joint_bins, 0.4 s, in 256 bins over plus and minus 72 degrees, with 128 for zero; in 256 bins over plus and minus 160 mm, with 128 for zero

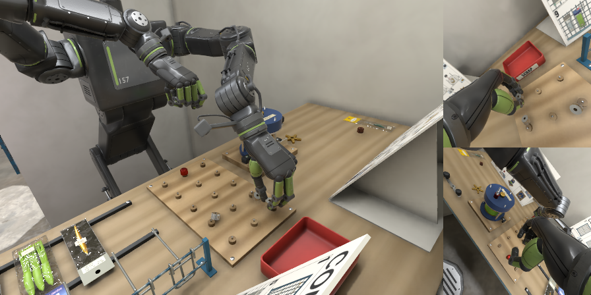R joints 125 27 -109 128 -104 61 -97, 384 -8 173, -1 1 -100, 91 42 0, 13, tips 18 27 106, 18 67 108, 6 43 74, -10 40 66, -22 39 60. L joints 92 1 -106 52 68 -57 63, 665 -17 48, 0 1 -100, -100 1 0, 9, tips 15 -34 124, 23 -57 125, 6 -59 125, -10 -42 56, -22 -41 51. Torso joints 358. Base. Camera 919 -343 408, -67 55 -49, 66 75 -7

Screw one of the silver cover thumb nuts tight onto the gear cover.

128 128 128 128 128 128 128 36 128 128 128 128 128 128 128 128 128 128 128 128 128 128 128 139 133 124 144 129 109 157 0 129 126 127 128 129 128 128 129 128 128 127 128 128 128 128 128 128 128 128
